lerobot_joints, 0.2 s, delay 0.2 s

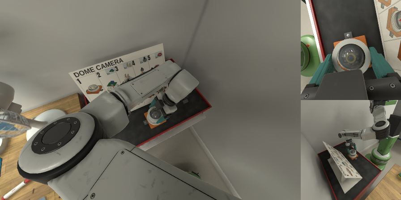R joints -63 79 112 114 -61 -100 -159, 657 125 80, -10 43 -90, 98 21 0, 80. Torso joints 532. Base. Head -11 64. Camera 503 183 572, 43 -8 -90, -19 -98 0
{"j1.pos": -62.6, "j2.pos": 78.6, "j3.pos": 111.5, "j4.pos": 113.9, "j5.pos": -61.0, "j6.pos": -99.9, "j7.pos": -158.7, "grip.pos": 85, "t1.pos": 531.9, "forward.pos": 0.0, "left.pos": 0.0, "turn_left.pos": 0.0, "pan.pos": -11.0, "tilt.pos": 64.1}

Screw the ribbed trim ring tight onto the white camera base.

{"j1.pos": -62.7, "j2.pos": 78.2, "j3.pos": 111.8, "j4.pos": 113.7, "j5.pos": -60.5, "j6.pos": -99.7, "j7.pos": -158.6, "grip.pos": 81, "t1.pos": 531.9, "forward.pos": 0.0, "left.pos": 0.0, "turn_left.pos": 0.0, "pan.pos": -11.1, "tilt.pos": 64.0}
